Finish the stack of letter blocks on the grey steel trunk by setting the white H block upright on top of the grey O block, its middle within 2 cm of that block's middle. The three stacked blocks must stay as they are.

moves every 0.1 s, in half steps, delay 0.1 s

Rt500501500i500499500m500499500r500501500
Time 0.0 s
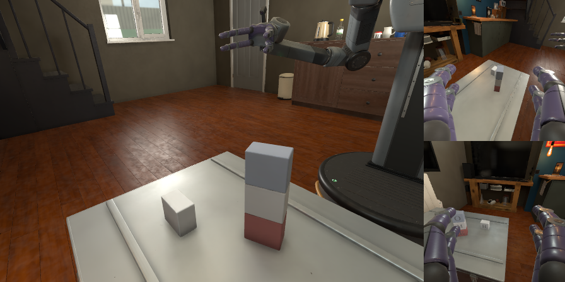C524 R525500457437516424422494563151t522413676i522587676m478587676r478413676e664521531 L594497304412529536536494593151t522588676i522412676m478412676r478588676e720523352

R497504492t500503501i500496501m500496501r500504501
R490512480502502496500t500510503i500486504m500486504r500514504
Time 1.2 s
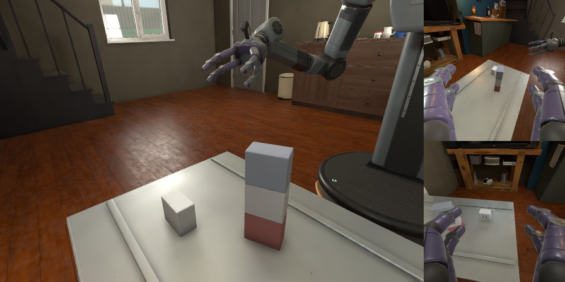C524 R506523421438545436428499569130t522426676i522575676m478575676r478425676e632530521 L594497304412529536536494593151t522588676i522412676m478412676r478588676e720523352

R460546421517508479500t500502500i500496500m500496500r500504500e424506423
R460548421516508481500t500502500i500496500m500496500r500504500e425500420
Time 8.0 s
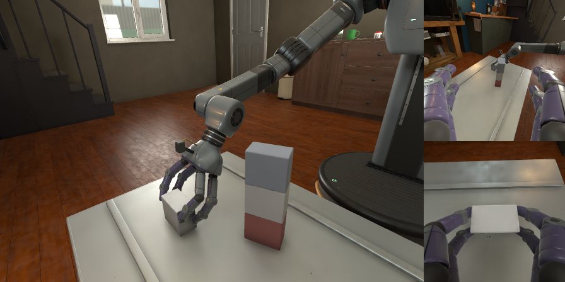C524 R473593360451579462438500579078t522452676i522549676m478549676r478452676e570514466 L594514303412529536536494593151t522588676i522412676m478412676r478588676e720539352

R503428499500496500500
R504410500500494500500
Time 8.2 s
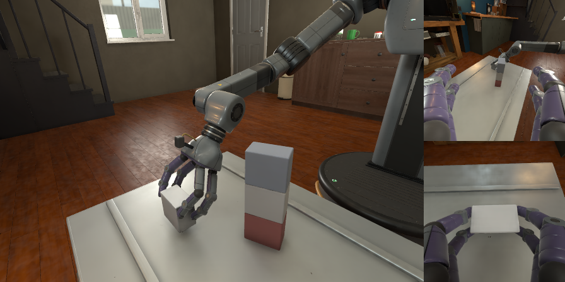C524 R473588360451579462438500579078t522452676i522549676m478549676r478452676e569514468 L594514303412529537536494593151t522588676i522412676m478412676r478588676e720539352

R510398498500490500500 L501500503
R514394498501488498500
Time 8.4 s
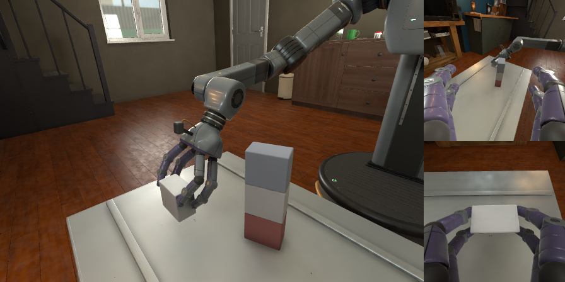C524 R473579360452578461436500577078t522452676i522549676m478549676r478452676e567513472 L594514303412529537536494593151t522588676i522412676m478412676r478588676e720539352

R520392496501486498500e486486524
R525394494498484499500
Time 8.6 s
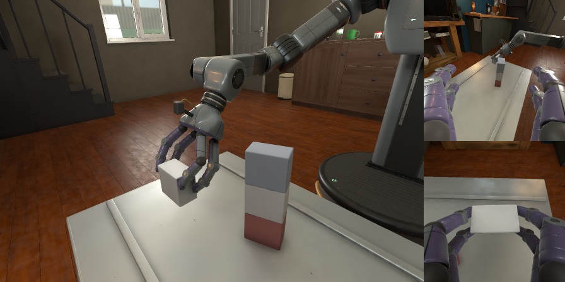C524 R475567360454578459433500574078t522452676i522549676m478549676r478452676e565511476 L594514304412529537536494593151t522588676i522412676m478412676r478588676e720540352

R535400492500482500500
R540402490501482498500 L500498500
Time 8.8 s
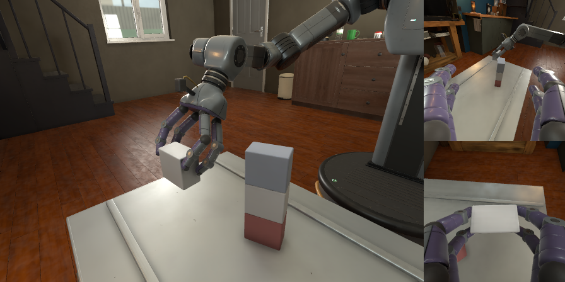C524 R478555359456578456429500570078t522452676i522549676m478549676r478452676e564510479 L594515304412529537536494593151t522588676i522412676m478412676r478588676e720540352

R551406487501482498500
R561414485500482500500
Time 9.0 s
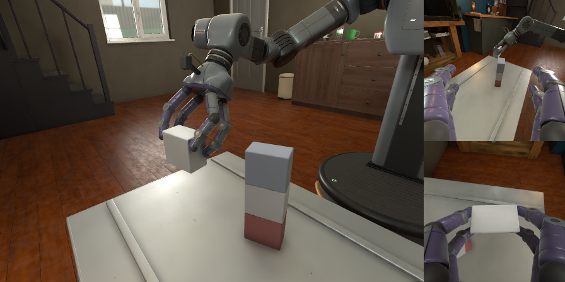C524 R483545358460578453424500565078t522452676i522549676m478549676r478452676e562507481 L594514304412529537536494593151t522588676i522412676m478412676r478588676e720540352

R572426484500484500500
R581434479501484498500e499498502
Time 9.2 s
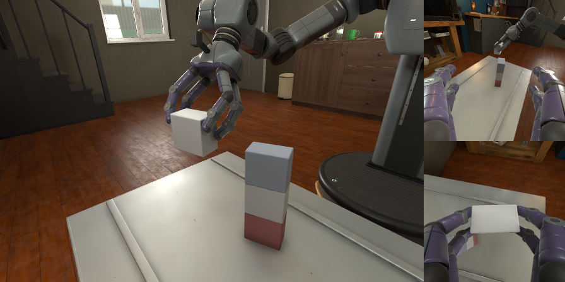C524 R489535357462578450420499560078t522452676i522549676m478549676r478452676e561505482 L594514303412529537536494593151t522588676i522412676m478412676r478588676e720540352

R589450476501484498500
R594466474501486498500
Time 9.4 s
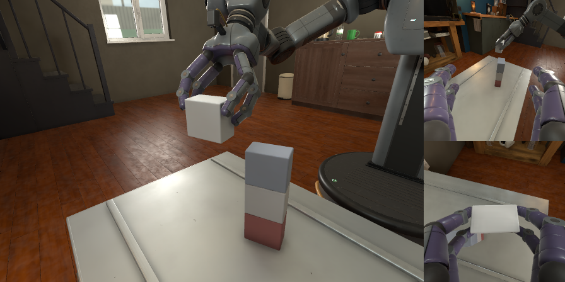C524 R498528354465578448416499555078t522452676i522549676m478549676r478452676e561505483 L594514304412529537536494593151t522588676i522412676m478412676r478588676e720540352

R594486474501488498500
R586502477498488499500
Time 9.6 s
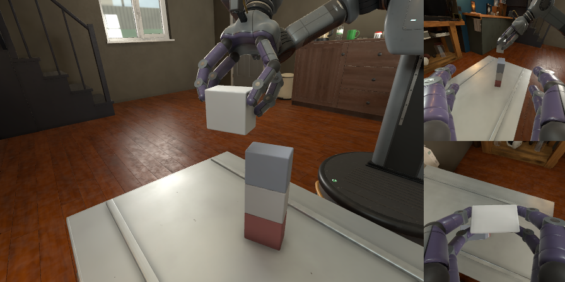C524 R509524352468579447414499550078t522452676i522549676m478549676r478452676e561506483 L594514304412529537536494593151t522588676i522412676m478412676r478588676e720540352

R565514485
R540518490
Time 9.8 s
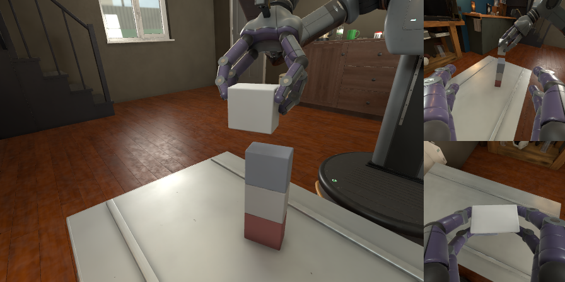C524 R519524349471578445412499547078t522452676i522549676m478549676r478452676e561507483 L594514304412529537536494593151t522588676i522412676m478412676r478588676e720540352

R518510495
R505502498501498498500
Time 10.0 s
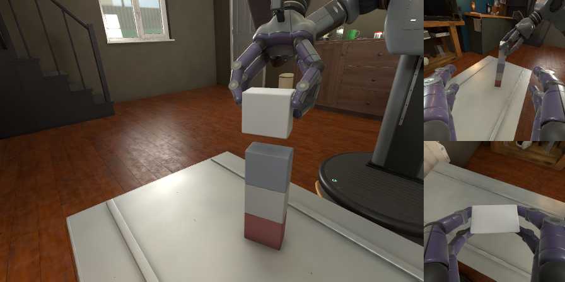C524 R524526348471578445411500546078t522452676i522549676m478549676r478452676e562508484 L594514304412529537536494593151t522588676i522412676m478412676r478588676e720540352

hold
hold
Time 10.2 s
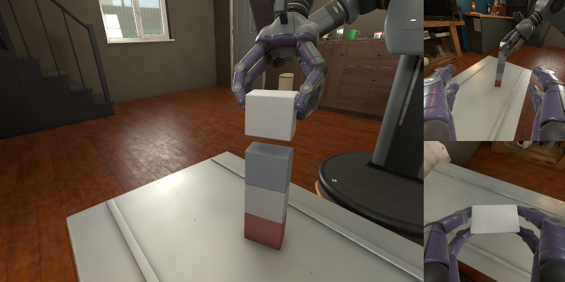C524 R524527348472578445411500545078t522452676i522549676m478549676r478452676e562508483 L594514304412529536536494593151t522588676i522412676m478412676r478588676e720540352

R500512500
R500524500e508514502
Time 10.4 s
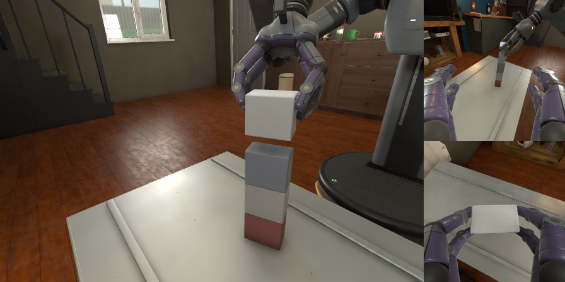C524 R524527348472579445411500545078t522452676i522549676m478549676r478452676e562508483 L594514304412529536536494593151t522588676i522412676m478412676r478588676e720540352

R500530500
R502528501
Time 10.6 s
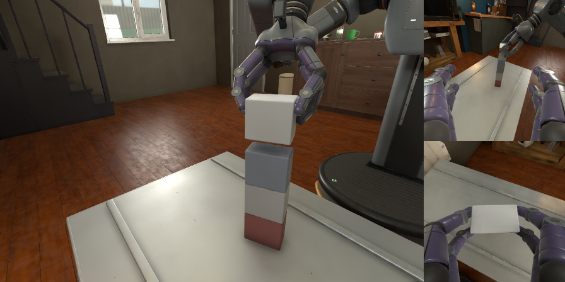C524 R524529348472579445411500545078t522452676i522549676m478549676r478452676e563510483 L594514304412529536536494593151t522588676i522412676m478412676r478588676e720540352

R502522501
R502514501
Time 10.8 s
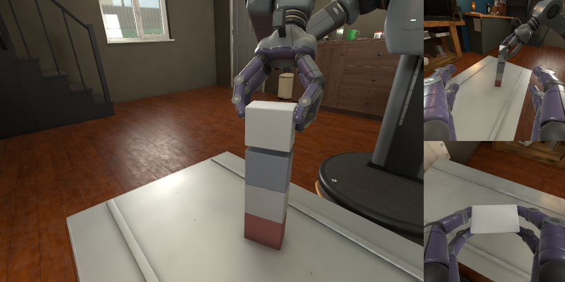C524 R524533348472579445411500545078t522452676i522549676m478549676r478452676e564511484 L594514304412529536536494593151t522588676i522412676m478412676r478588676e720540352

R500506500
hold
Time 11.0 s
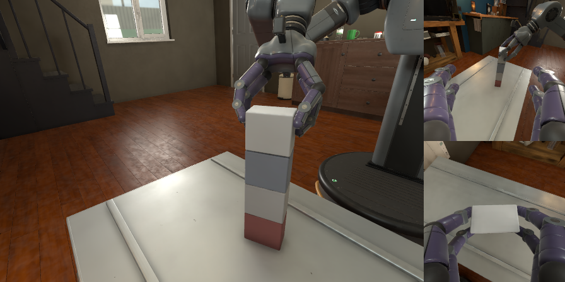C524 R525535348472579445411500545078t522452676i522549676m478549676r478452676e564511484 L594514304412529536536494593151t522588676i522412676m478412676r478588676e720540352

hold
R500502500t500508499i500487499m500487499r500513499
Rt500501500i500499500m500499500r500501500
Rt500499500i500501500m500501500r500499500
Rt500498500i500503500m500503500r500498500
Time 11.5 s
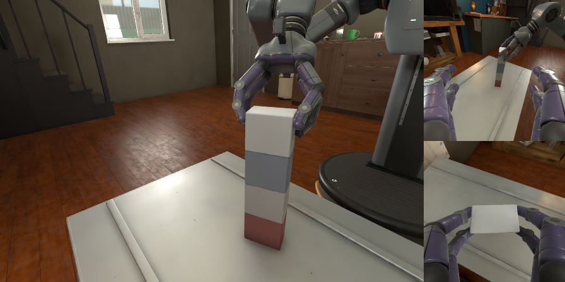C524 R524535348472579445411500545080t522451676i522550676m478550676r478451676e564511484 L594514304412529536536494593151t522588676i522412676m478412676r478588676e720540352

Rt500497500i500503500m500503500r500497500
Rt500492500i500507500m500507500r500492500
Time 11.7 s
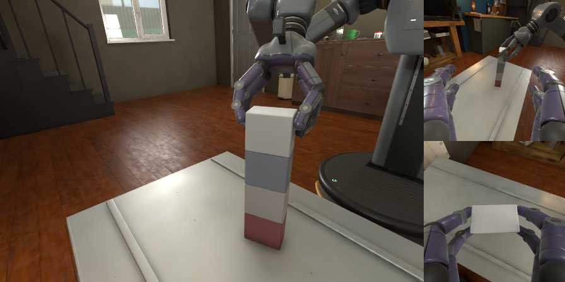C524 R524535348472579445411500545083t522449676i522552676m478552676r478449676e564511484 L594514304412529536536494593151t522588676i522412676m478412676r478588676e720540352

Ri500505500m500505500
Rt500496500r500495500
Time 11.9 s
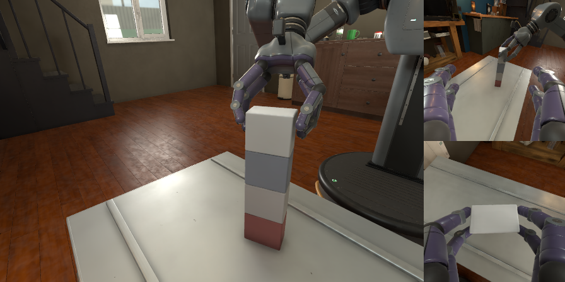C524 R524535348472579445411500545092t522445676i522556676m478556676r478445676e564511484 L594514304412529536536494593151t522588676i522412676m478412676r478588676e720540352

hold
hold
R503492504t500497500i500504500m500504500r500497500
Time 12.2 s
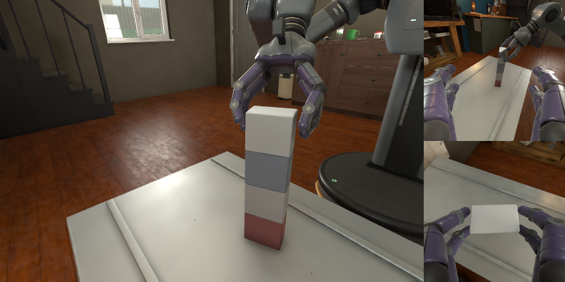C524 R524535348472579445411500545095t522443676i522557676m478557676r478442676e564511484 L594514304412529536536494593151t522588676i522412676m478412676r478588676e720540352

R505478509
R511458519t500495500i500506500m500506500r500495500
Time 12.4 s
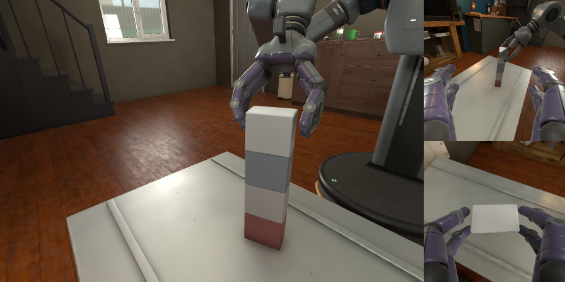C524 R525534348472579445411500545099t522441676i522559676m478559676r478441676e564511485 L594514304412529536536494593151t522588676i522412676m478412676r478588676e720540352

R520440532t500496500r500496500
R531428546t500494500i500506500m500506500r500494500
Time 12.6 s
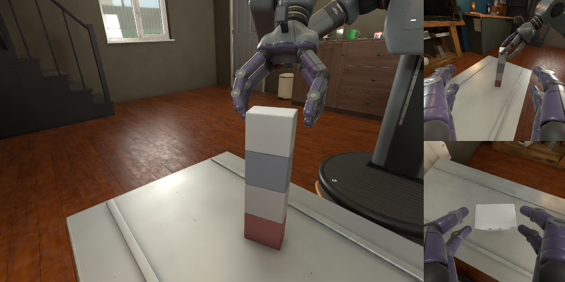C524 R526528351472578445411500545104t522438676i522562676m478562676r478438676e563510486 L594514303412529537536494593151t522588676i522412676m478412676r478588676e720540352

R541426558i500504500m500504500e493486539
R547434563t500495500i500505500m500505500r500494500e495486542
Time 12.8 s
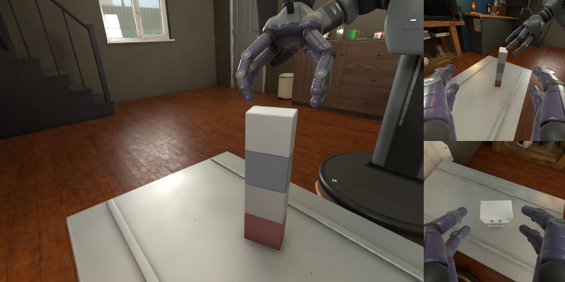C524 R530520356472578444411500545111t522435676i522565676m478565676r478435676e562508490 L594514304412529537536494593151t522588676i522412676m478412676r478588676e720540352

R549442564i500504500m500504500e496486545
R542454556t500495500i500506500m500506500r500494500e498486537
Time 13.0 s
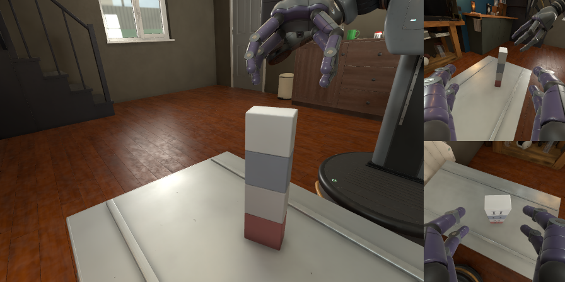C524 R536513364472578444411500545116t522432676i522567676m478567676r478432676e561507495 L594514304412529537536494593151t522588676i522412676m478412676r478588676e720540352

R532470540t500496500
R520484523
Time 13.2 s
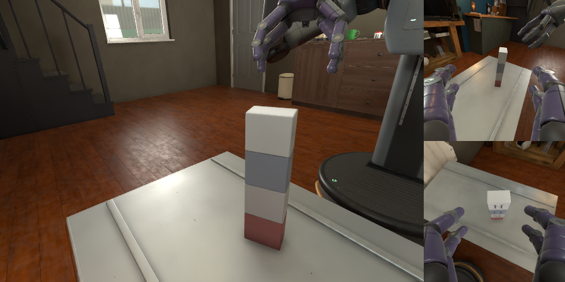C524 R540508369472578444411500545122t522429676i522571676m478571676r478429676e561505500 L594514304412529537536494593151t522588676i522412676m478412676r478588676e720540352

R508496511
hold
